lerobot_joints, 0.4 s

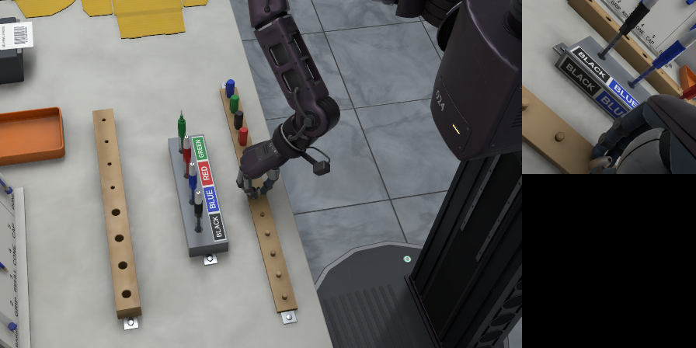R joints 92 30 -140 130 20 -74 130, 395 -100 25, 0 0 -100, 100 -5 0, 6, tips 12 28 105, 20 46 106, 6 47 105, -8 34 55, -18 33 50. Torso joints 672. Base. Camera 670 664 1146, -21 -57 -80, -96 27 6
{"j1.pos": 92.1, "j2.pos": 30.4, "j3.pos": -139.6, "j4.pos": 130.4, "j5.pos": 20.3, "j6.pos": -74.2, "j7.pos": 129.7, "grip.pos": 7, "thumb_x.pos": 12.5, "thumb_y.pos": 28.0, "thumb_z.pos": 104.5, "index_x.pos": 19.9, "index_y.pos": 46.3, "index_z.pos": 105.6, "middle_x.pos": 5.6, "middle_y.pos": 46.8, "middle_z.pos": 105.2, "ring_x.pos": -8.1, "ring_y.pos": 33.9, "ring_z.pos": 55.0, "little_x.pos": -17.8, "little_y.pos": 32.8, "little_z.pos": 49.9, "t1.pos": 671.9, "forward.pos": 0.0, "left.pos": 0.0, "turn_left.pos": 0.0}

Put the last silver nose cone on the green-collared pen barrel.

{"j1.pos": 93.5, "j2.pos": 30.9, "j3.pos": -139.1, "j4.pos": 131.7, "j5.pos": 21.5, "j6.pos": -74.5, "j7.pos": 129.1, "grip.pos": 0, "thumb_x.pos": 13.6, "thumb_y.pos": 33.5, "thumb_z.pos": 102.9, "index_x.pos": 19.9, "index_y.pos": 44.3, "index_z.pos": 104.6, "middle_x.pos": 5.6, "middle_y.pos": 45.5, "middle_z.pos": 104.0, "ring_x.pos": -8.1, "ring_y.pos": 33.9, "ring_z.pos": 52.0, "little_x.pos": -17.9, "little_y.pos": 32.8, "little_z.pos": 47.1, "t1.pos": 672.0, "forward.pos": 0.0, "left.pos": 0.0, "turn_left.pos": 0.0}
